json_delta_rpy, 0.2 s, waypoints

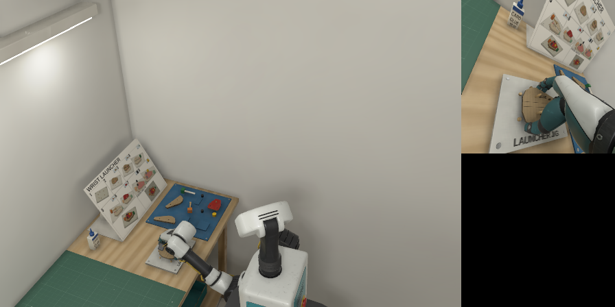R 531 -250 24, 2 -1 -100, 90 -43 2, 82, tips 15 0 124, 24 96 125, 6 98 125, -10 43 56, -22 42 51. Base. Camera -162 789 1450, 30 -75 -59, -93 -37 1

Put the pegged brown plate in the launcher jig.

{"arm": {"position": {"x": -1.7, "y": 2.3, "z": -3.8}, "rotation": {"roll": 0.4, "pitch": -0.3, "yaw": -0.5}, "grip": 0.70, "thumb": {"thumb_x": 0.6, "thumb_y": 15.0, "thumb_z": 0.3}, "index": {"index_x": -0.8, "index_y": -6.3, "index_z": 1.4}, "middle": {"middle_x": -0.3, "middle_y": -8.0, "middle_z": 0.0}, "ring": {"ring_x": -0.1, "ring_y": 0.3, "ring_z": -0.4}, "little": {"little_x": 0.7, "little_y": -0.9, "little_z": 0.8}}, "base": {"forward": 0.0, "left": -0.1, "turn_left": 0.0}}
